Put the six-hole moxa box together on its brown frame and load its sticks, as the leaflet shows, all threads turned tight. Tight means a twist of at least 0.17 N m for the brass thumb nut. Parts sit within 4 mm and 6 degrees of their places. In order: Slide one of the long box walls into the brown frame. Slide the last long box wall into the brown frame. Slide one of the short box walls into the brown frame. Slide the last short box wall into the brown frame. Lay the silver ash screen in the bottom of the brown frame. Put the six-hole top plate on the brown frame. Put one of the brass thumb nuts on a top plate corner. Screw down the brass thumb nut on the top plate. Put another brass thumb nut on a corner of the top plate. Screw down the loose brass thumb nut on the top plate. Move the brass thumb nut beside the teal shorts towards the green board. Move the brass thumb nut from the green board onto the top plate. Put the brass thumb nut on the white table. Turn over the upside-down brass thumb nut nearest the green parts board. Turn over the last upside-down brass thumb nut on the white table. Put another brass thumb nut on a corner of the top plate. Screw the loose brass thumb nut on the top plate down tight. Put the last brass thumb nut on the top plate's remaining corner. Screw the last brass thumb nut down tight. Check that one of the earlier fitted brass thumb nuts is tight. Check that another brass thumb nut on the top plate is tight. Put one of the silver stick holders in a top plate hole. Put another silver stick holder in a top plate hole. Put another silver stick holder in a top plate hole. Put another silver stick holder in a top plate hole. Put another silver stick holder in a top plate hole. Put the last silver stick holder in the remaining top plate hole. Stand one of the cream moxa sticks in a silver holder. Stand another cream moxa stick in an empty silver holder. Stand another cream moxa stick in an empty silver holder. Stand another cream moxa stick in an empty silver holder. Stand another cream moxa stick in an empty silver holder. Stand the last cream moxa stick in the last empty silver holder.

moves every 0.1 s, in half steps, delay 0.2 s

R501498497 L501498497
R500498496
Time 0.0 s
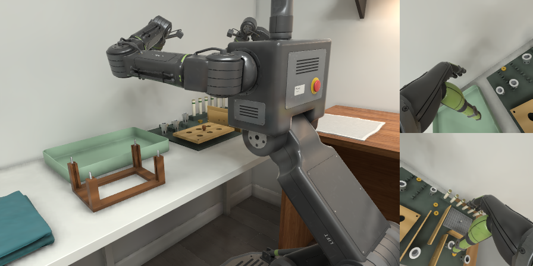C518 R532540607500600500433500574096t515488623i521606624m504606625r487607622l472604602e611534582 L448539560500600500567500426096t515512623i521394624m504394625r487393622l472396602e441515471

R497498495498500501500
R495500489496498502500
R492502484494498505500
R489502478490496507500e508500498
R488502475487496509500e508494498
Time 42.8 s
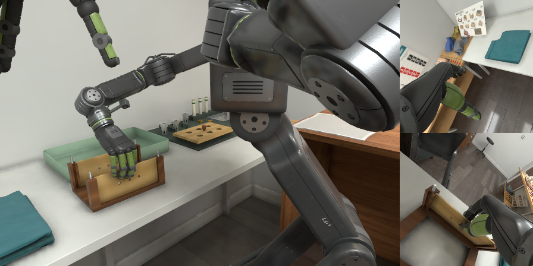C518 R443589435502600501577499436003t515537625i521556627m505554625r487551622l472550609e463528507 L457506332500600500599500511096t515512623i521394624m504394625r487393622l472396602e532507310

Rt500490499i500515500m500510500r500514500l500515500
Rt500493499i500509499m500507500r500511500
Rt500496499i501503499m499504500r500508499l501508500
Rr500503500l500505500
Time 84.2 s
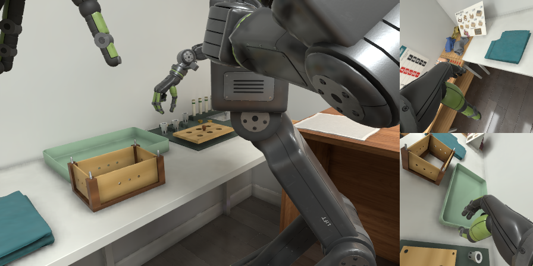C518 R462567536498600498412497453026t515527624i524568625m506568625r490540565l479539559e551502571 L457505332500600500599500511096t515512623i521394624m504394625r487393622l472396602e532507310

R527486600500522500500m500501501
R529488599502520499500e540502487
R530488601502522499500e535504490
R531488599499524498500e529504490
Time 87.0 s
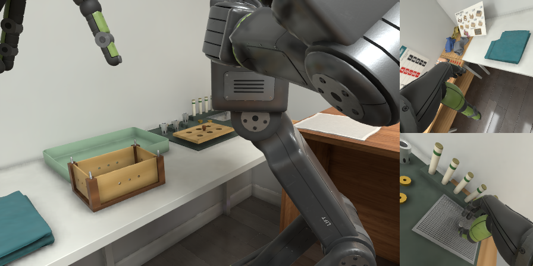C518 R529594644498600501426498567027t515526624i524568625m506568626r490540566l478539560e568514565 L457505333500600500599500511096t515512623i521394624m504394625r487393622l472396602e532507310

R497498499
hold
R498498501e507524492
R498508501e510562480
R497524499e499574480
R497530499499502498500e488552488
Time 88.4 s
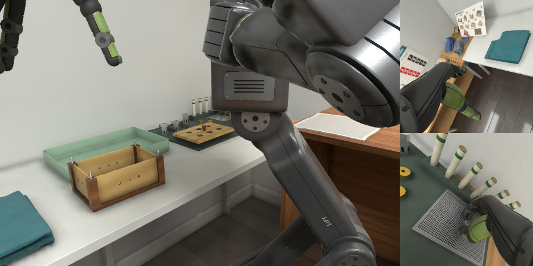C518 R529602644498600501427498568027t515526624i524568625m506567625r490540566l478539560e566531561 L457505333500600500599500511096t515512623i521394624m504394625r487393622l472396602e532507310

Rt500504500i500496500m500495500
Rt500504500i500496500m500495500
Rt500504500i500496500m500495500
R498502501t500505500i500496500m500495500
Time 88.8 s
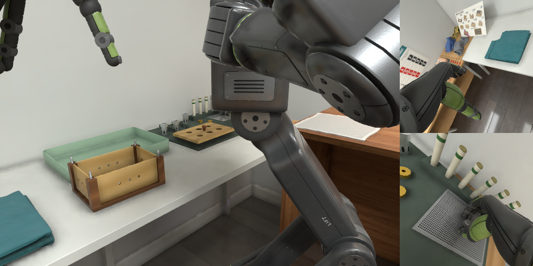C518 R529602644499600501427498568020t515528624i524564625m506562625r490540566l478539560e566531561 L457505333500600500599500511096t515512623i521394624m504394625r487393622l472396602e532507310

Rt500506500i500496500m500495500
Rt500506500i500496500m500501500
Rt500506499i500496500
Rt500507499i500495500
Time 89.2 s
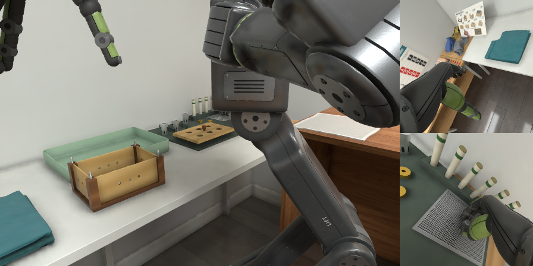C518 R529602644499600501427499568012t515531625i524559625m506557626r490540566l478539560e566531561 L457505333500600500599500511096t515512623i521394624m504394625r487393622l472396602e532507310

Rt500507499i500495500
Rt500501500i500495500m500499500
Rt500505498i499499499m500497499r500500499
Rt501510496i499498498m500494497r500500497l501500498
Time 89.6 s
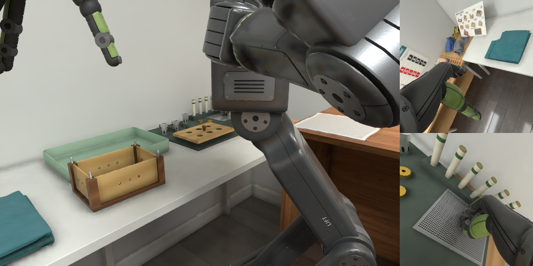C518 R529602644499600501427499568007t515535625i524554626m506560626r490540566l478539560e566531561 L457505332500600500599500511096t515512623i521394624m504394625r487393622l472396602e532507310

Rt502515495i499497498m500493497
Ri499496498r500500497l501500497
Rt501512496r500500497
Rr500500497l500500498
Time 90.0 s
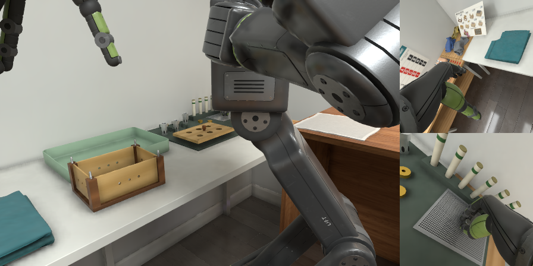C518 R529602644499600501427499568005t515536624i524553625m506559625r490540564l479539558e566531561 L457505333500600500599500511096t515512623i521394624m504394625r487393622l472396602e532507310

Rr500500497l500500498
hold
Rr500500497l500501498
R497490499
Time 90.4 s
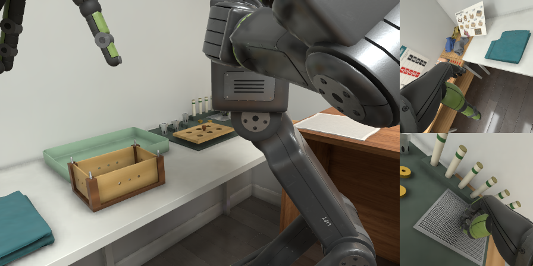C518 R529602644499600501427499568004t515536624i524553625m507559625r490540560l479540555e566531561 L457505333500600500599500511096t515512623i521394624m504394625r487393622l472396602e532507310

R497466499r500501498l500501498e518492496
R498434501
R498408501
R492394497r499501499l500501498
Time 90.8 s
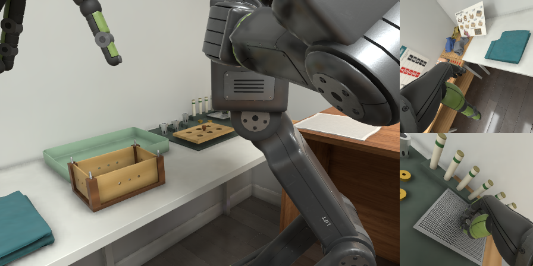C518 R529597644498600500427499568004t515536624i524553625m507559625r491541558l478541553e568530560 L457505333500600500599500511096t515512623i521394624m504394625r487393622l472396602e532507310

R480394492
R460408482
R435428467r500501499
R418446456
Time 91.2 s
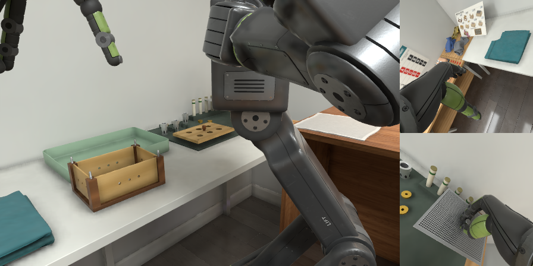C518 R526575643498600501426498568004t515537624i524553625m507559625r490542557l478542551e575521560 L457505333500600500599500511096t515512623i521394624m504394625r487393622l472396602e532507310

R413460449
R414468442500502500500
R415474435
R417482431
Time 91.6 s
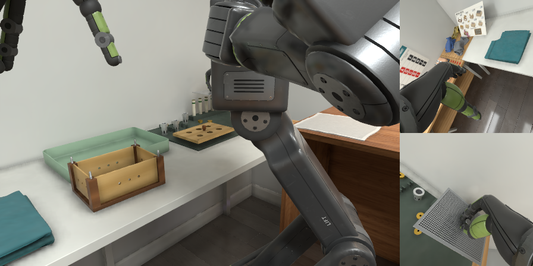C518 R509564633498600501426498568004t515537624i524553625m507559625r490542556l478542551e577515560 L457505333500600500599500511096t515512623i521394624m504394625r487393622l472396602e532506310

R420484428e488494508
R423486424e487496509
R425490421e483496511
R430492416500502500500
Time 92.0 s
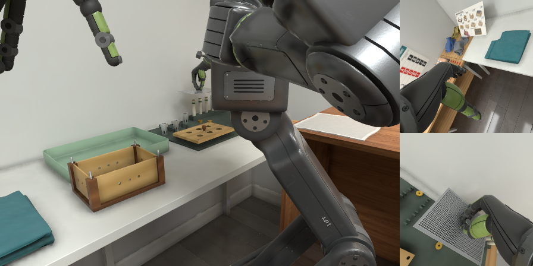C518 R492561617498600501427498568004t515537624i524553625m507559625r490542556l478542551e576512561 L457505333500600500599500511096t515512623i521394624m504394625r487393622l472396602e532507310

R434492415
R437494413
R438496410498500501500
R442498408
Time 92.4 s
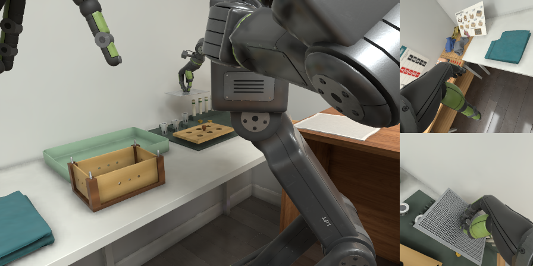C518 R477559599498600501427498568004t515537624i524553625m507559625r490542556l478542551e571510564 L457505333500600500599500511096t515512623i521394624m504394625r487393622l472396602e532507310

R446498408
R450498407
R452500403498502501500
R453500400
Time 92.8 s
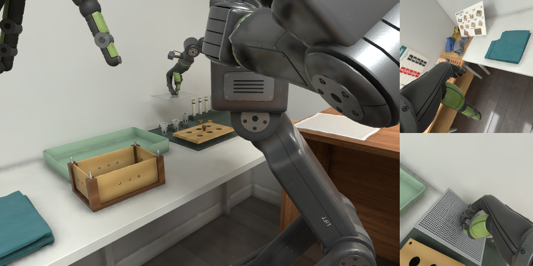C518 R465559578498600500427498568004t515537624i524553625m507559625r490542556l478542551e562506568 L457505333500600500599500511096t515512623i521394624m504394625r487393622l472396602e532507310

R456502401
R458502400i499497499m499492497r500501500e405470511 Le499500498
R460502401
R463498402
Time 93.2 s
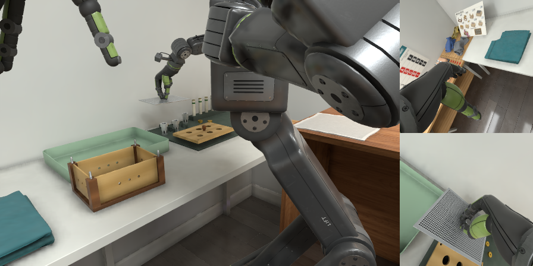C518 R455560556498600499427499569004t515537624i524553625m507559625r490542556l478542551e546501572 L457505333500600500599500511096t515512623i521394624m504394625r487393622l472396602e532507310

R465504397
R468504398e380476474
R469504397e380478463
R472502398e384484454
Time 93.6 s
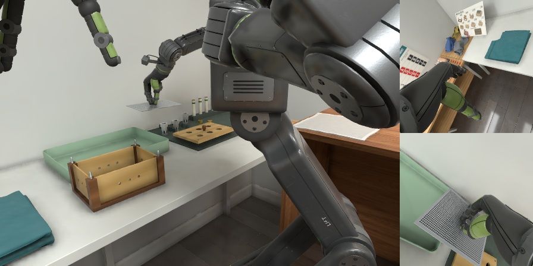C518 R447560533498600498427500569004t516537624i523553625m506558625r490543556l478542551e522495571 L457505332500600500599500511096t515512623i521394624m504394625r487393622l472396602e532507310

R474504397497502499500e388492444
R474504397e390498431
R477506398e399500427
R478506397500500500500e405494415
